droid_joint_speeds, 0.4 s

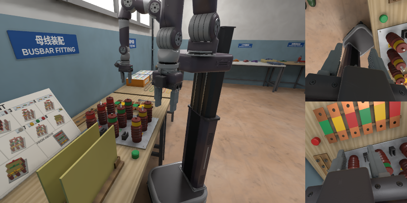R joints 19 36 31 110 4 3 103, 344 -288 1076, -1 1 -100, -81 58 1, 46. L joints 33 17 37 122 -3 3 3, 270 325 1137, 1 1 -100, 56 -83 0, 56. Torso joints 986. Base. Camera 450 766 1351, -26 -88 -39, -96 28 1

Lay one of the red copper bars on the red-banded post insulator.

[0.21, 0.64, 0.20, -0.60, -0.10, -0.26, -0.23, 0.51, 0.00, -0.01, 0.00, 0.01, 0.00, 0.00, 0.00, 0.40, 0.000, 0.000, 0.000, 0.000]
